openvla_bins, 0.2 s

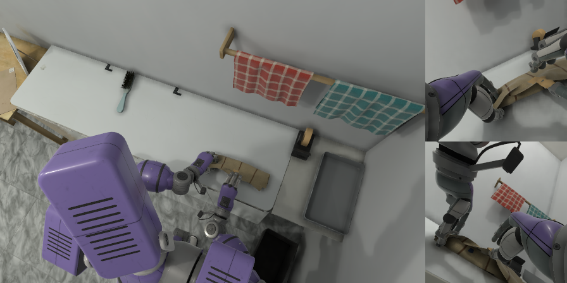R 84 148 1127, 38 -59 71, 12 -73 -67, 16, tips 14 31 125, 21 62 125, 4 62 125, -13 63 122. L 5 102 1196, 37 19 91, -36 93 -5, 20, tips 15 -28 124, 21 -64 125, 4 -62 125, -13 -63 122. Base. Camera 1965, -8 -36 -93

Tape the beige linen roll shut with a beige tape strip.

128 128 128 128 128 128 43 128 128 128 128 128 128 128 128 128 128 128 128 128 126 129 132 128 127 37 129 127 128 128 130 129 128 130 128 128 130 128 128 128 128
